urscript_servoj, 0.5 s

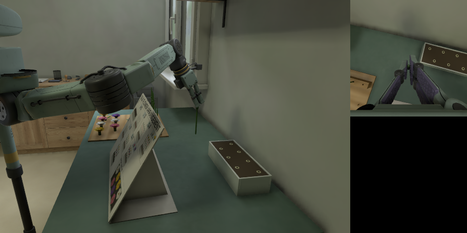R joints 39 101 -75 94 -99 80 44, 857 116 233, 51 13 -85, 24 -97 0, 4. Torso joints 611. Base. Camera 565 -778 465, 20 93 -31, 98 -21 2
servoj([0.6802, 1.7662, -1.3074, 1.6478, -1.7312, 1.4038, 0.7609])
rq_move(246)
set_torso([0.611])
set_base([0.000, 0.000, 0.0000])

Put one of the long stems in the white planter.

servoj([0.7077, 1.7388, -1.2931, 1.5469, -1.7411, 1.3962, 0.6316])
rq_move(255)
set_torso([0.612])
